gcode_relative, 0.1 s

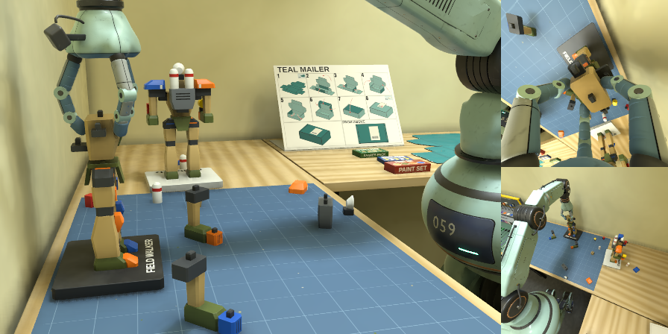R 638 -105 999, -1 -1 -100, 24 -97 1, 49, tips 0 -31 146, 31 18 147, -26 15 146. Base. Camera 776 585 1099, -45 -86 -23, -89 46 0

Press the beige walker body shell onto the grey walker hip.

G91 G1 X0.1 Y0.0 Z1.0 A0.0 B0.0 C0.0 S52.8
M100 (thumb) 0.0 -2.3 0.1
M100 (index) 2.3 1.3 0.1
M100 (middle) -2.1 1.0 0.0
